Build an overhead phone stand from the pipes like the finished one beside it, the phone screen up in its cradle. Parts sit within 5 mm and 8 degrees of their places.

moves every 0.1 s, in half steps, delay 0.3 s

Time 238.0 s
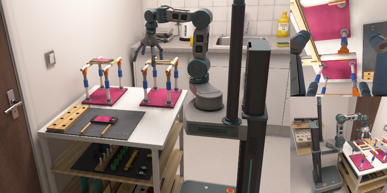C522 R493620684485598514406490468160t500411658i589500658m500589658r411500658e567560647

R417548437487518495500
R421556440485520488500
R420562442484520483500
R423564445486518482500
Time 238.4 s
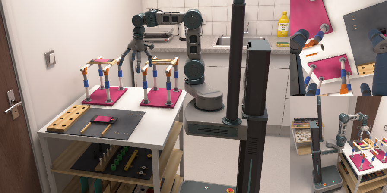C522 R475627669485598510402487483161t500410657i590500658m500591658r410500658e552561647

R425564445491518487500
R426564442497518495500e416530488
R428564442500518500500
R428566444499518502500
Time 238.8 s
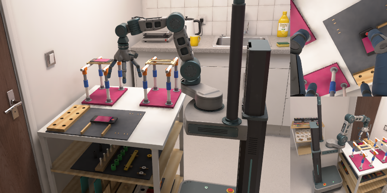C522 R459640656499600501400499498161t500410657i590500658m500591658r410500658e528565646

R426568443499520502500
R429570446499520502500
R438572453499518504500
R448574462499516504500
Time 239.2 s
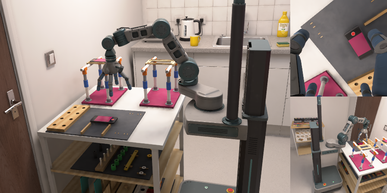C522 R443654644501600501401501512161t500410657i590500658m500591658r410500658e511573641

R469562477499510502500
R486544490499506502500
R496522499
hold
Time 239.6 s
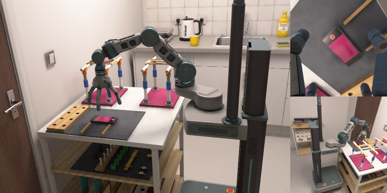C522 R431670634501600500403501525161t500410657i590500658m500591658r410500658e498581635

hold
hold
R501500502
hold
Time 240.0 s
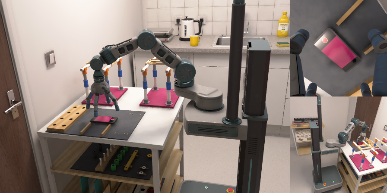C522 R430674633500600500404500527161t500410657i590500658m500591658r410500658e497582635

R501500502
R501500502
hold
hold
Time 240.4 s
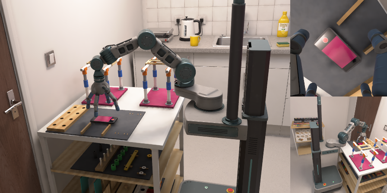C522 R431674633500600500404500527161t500410657i590500658m500591658r410500658e498582636

Rr499500500
Rt500499500i506500498r494500498
Rt500498500i517500493m500501500r487500494
Rt500497500i521500490m500502500r475500487
Ri523500487m500503500r475500486
Rm500502500r479500486
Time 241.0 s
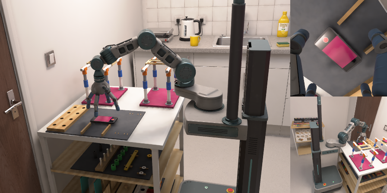C522 R431674633500600500404500527161t500409657i596500656m500591658r405500656e498582636

Ri513500489r488500490
hold
hold
R500518500t500502500m500498500
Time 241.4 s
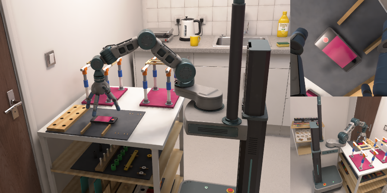C522 R431674633500600500404500527161t500407657i619500643m500594658r378500640e498582636

R500538500t500506502m500492503r501500500
R500554500500502500500t500502500m500497500r500500499
R500562500t500506502i499500501m500492503r502500501
R500556500t500503499i501500499m500499498r499500499
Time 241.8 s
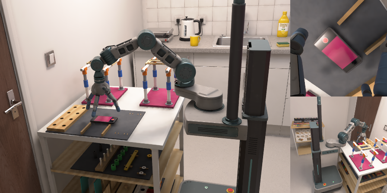C522 R431678633500600500404500527161t500409658i624500639m500591658r376500638e496583636

R500542500t500507500m500494500
R500522500t500508502i499500501m500487503r500500501
Rt500502500i500500499m500499499r499500500
Rt500499499m500504498
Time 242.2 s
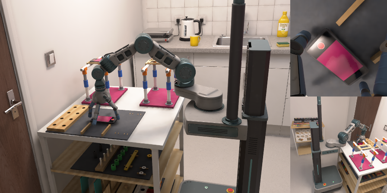C522 R430689633500600500404500528152t500415658i624500638m500586659r376500638e493587635

Rt500509501i498500502m500489502r503500503
Rt500520502i496500504m500470503r505500505
Rt500527502i494500505m500458502r507500506
Ri493500505r507500506
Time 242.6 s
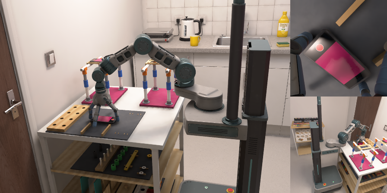C522 R431690633500600500404500528146t500418658i623500638m500583659r376500638e492588635

Rt500525501i493500505m500459500r507500505
Ri493500505r507500505
Ri493500505r507500505
Ri493500505m500459501r507500505
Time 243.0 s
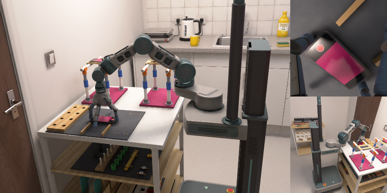C522 R431690633500600500404500528142t500421658i616500645m500582659r384500645e493588635

Rt500523502i493500505m500461502r507500505
Rt500522502i493500504m500463502r505500503
Rt500521502i492500504m500465502r501500501
Ri494500503r497500498
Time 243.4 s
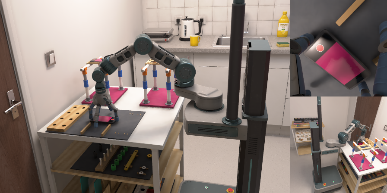C522 R430690633500600500404500528142t500421658i608500650m500582659r392500651e492588635

Ri494500503m500466502
Rt500520502
hold
R501498498
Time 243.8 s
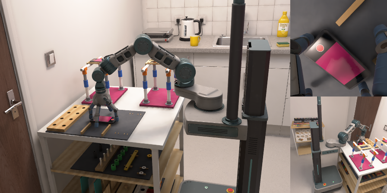C522 R430690633500600500404500528142t500421658i600500654m500582659r392500651e492588635

hold
hold
hold
hold
hold
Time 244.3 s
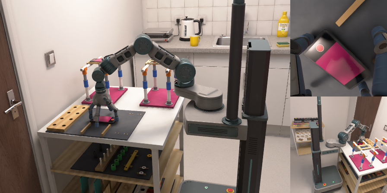C522 R431690633500600500404500528142t500421658i598500656m500582659r391500651e492588635

hold
R500480500
R500460500
R500438500
R500422500e524476502
R503406503e530472504
R514398510e535466507
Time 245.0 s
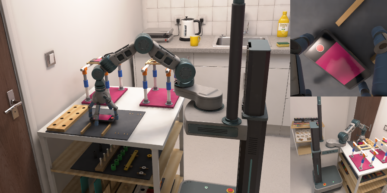C522 R431685633500600500404500528142t500421658i598500656m500582659r391500651e495584635

R529402524
R544412538
R556422548
R563428554
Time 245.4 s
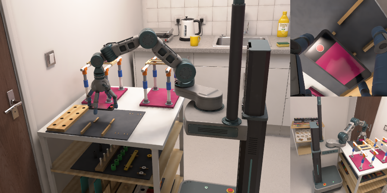C522 R432665635499600500404499528142t500421658i598500656m500582659r391500651e503577637

R568436557
R569440559
R571442560
R571444560
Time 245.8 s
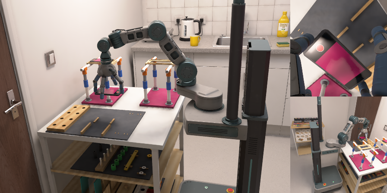C522 R444648645499600500404499528142t500421658i598500656m500582659r391500651e518569643

R571444560
R571444560
R571446560
R573448562501502498500
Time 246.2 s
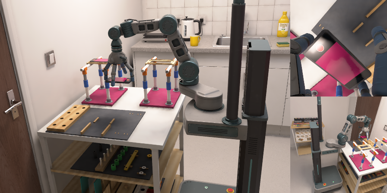C522 R459636658499600500404499528142t500421658i598500656m500582659r391500651e533564647

R574454565
R576460565
R580470566
R581478569
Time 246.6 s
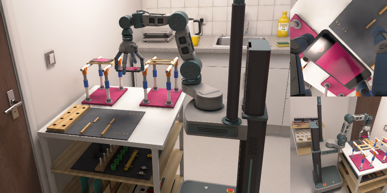C522 R474625671499600500404499528142t500421658i598500656m500582659r391500651e545562650

R581488569e552500516
R581496569
R583504569500500500500
R581512569
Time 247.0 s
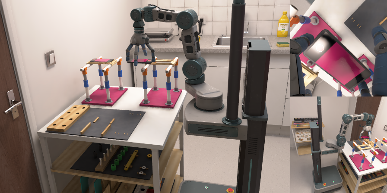C522 R491619686499600500404499528142t500421658i598500656m500582659r391500650e556561653

R576516565
R567518559
R550516544m500467502
R534510528
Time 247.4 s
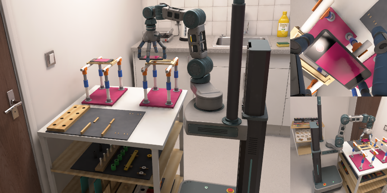C522 R509621701499600500404499528142t500421658i598500656m500582659r391500650e565561655

R515504512
R505500503
hold
hold
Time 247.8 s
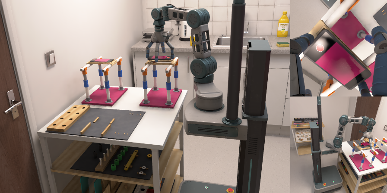C522 R518624709499600500404499528142t500421658i598500656m500582659r391500650e568561657

hold
R498502501503502497500
R498508501505502495500
R498510499506500493500
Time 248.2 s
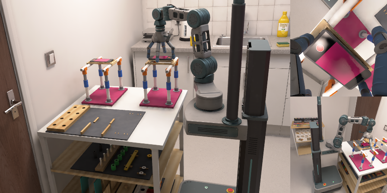C522 R519624710499600500404499528142t500421658i598500656m500582659r391500650e568561657

R500508500506500493500
R500510500505500495500
R500514500
R499510498
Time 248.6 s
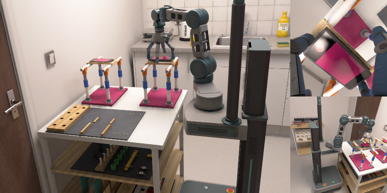C522 R518626710503600503404502529142t500421658i598500656m500582659r391500650e565561656

R495504497
R494504498497500503500
R499506502492500506500e523502516
R507506504492500508500
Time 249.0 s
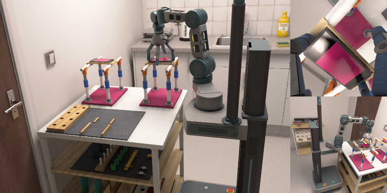C522 R518628710504600505404503529142t500421658i598500656m500582659r391500650e565561656

R507506504492500508500
R504504501
hold
hold
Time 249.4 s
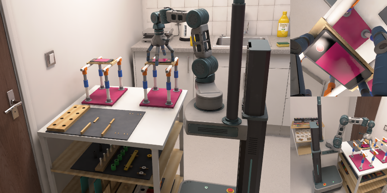C522 R518630710500600501404500529142t500421658i598500656m500582659r391500650e568562658

hold
Rt500515502m500476503
R500500500t500505501m500492502
R500498500t500499500m500501500
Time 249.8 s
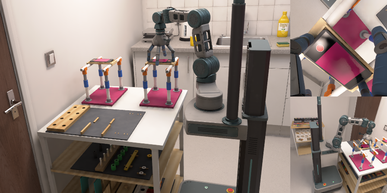C522 R518630710499600499404500529142t500421658i598500656m500582659r391500650e569562659

Rt500497500m500503500
R500496500t500495500m500504500
R501492498t500490500i513500493m500508500r493500495
R499478498503500503500i515500491m500505500r489500492
R496464493509500504500i518500489m500502499
R493452480518500509500i514500490r491500492
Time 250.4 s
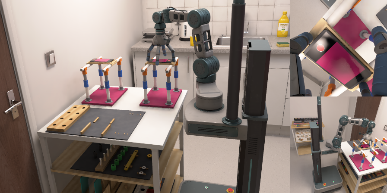C522 R519629710499600499404499529155t500414658i600500655m500588658r390500650e569562659

R487448463523500514500i512500491
R478446441519500513500r495500496
R469450422510500509500i505500496
R459464405503500505500
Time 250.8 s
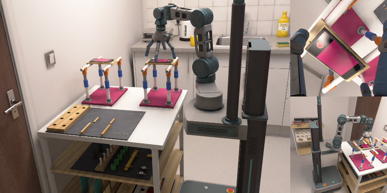C522 R517620706492599511405489528161t500409658i619500643m500590658r379500641e575560651

R456480398499500504500r499500499
R456490398495498503500i501500499
R460494407495498503500
R469496428
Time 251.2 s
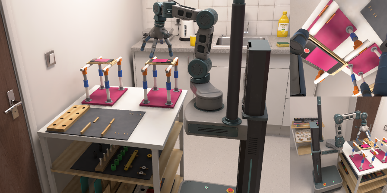C522 R509611688486598515406482528161t500409658i623500639m500590658r376500639e577561644

R480496451496500499500
R490498477496500499500
hold
R500502500
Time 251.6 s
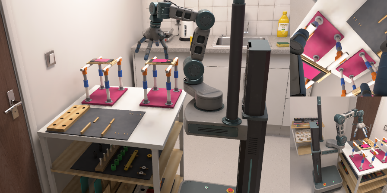C522 R503610672484598513406481528161t500409658i624500638m500590658r376500638e573562645

hold
hold
hold
hold
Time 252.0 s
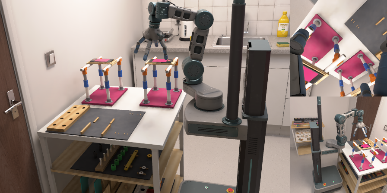C522 R502610671484598512406481528161t500409658i624500638m500590658r376500638e572562645

hold
hold
hold
hold
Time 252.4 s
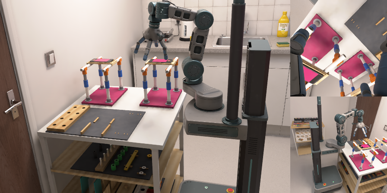C522 R502610671484598512406482528161t500409658i624500638m500590658r376500638e572562645

hold
hold
hold
hold
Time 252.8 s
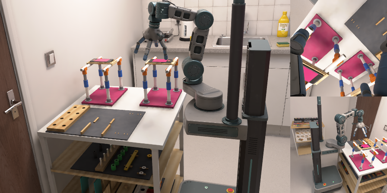C522 R502610671484598512406482528161t500409658i624500638m500590658r376500638e572562645

done
